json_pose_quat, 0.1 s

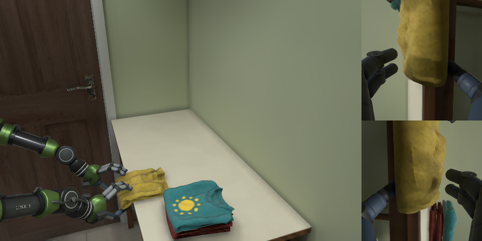R 432 3 6, 89 41 -17, 16 7 98, 64, tips 0 -40 145, 12 41 147, -12 41 147. L 432 113 5, 89 -42 -17, -16 7 -98, 65, tips 0 41 145, 12 -41 147, -12 -41 147. Base. Camera 365 -826 649, 29 87 -40, 95 -33 -2
{"right": {"position": [0.432, 0.003, 0.006], "rotation": [0.346, 0.412, 0.645, 0.542], "gripper": 0.064, "thumb": [0.000, -0.040, 0.145], "index": [0.012, 0.041, 0.147], "middle": [-0.012, 0.041, 0.147]}, "left": {"position": [0.432, 0.113, 0.005], "rotation": [0.345, -0.410, 0.647, -0.543], "gripper": 0.065, "thumb": [0.000, 0.041, 0.145], "index": [0.012, -0.041, 0.147], "middle": [-0.012, -0.041, 0.147]}, "base": [0.000, 0.000, 0.000]}

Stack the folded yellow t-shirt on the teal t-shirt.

{"right": {"gripper": 0.059, "thumb": [0.000, -0.037, 0.145], "index": [0.012, 0.038, 0.147], "middle": [-0.012, 0.038, 0.147]}, "left": {"gripper": 0.060, "thumb": [0.000, 0.037, 0.145], "index": [0.012, -0.037, 0.147], "middle": [-0.012, -0.039, 0.146]}}
